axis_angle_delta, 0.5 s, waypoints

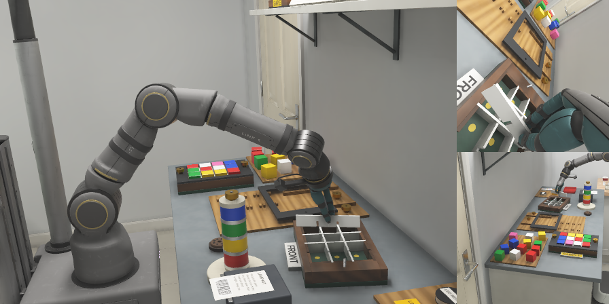R 575 -23 1026, 20 -16 -97, 41 91 -7, 0, tips 13 33 104, 18 45 106, 4 46 105. Base. Camera 221 -982 1493, 13 95 -28, 99 -16 -7

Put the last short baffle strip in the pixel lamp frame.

position: 1.6 -2.7 -3.8; rotation: 0.24 -0.13 0.96 13.7; thumb: 0.1 0.9 -0.3; index: -0.1 -0.6 -0.2; middle: 0.0 -0.3 -0.1
base: 0.0 0.0 0.0
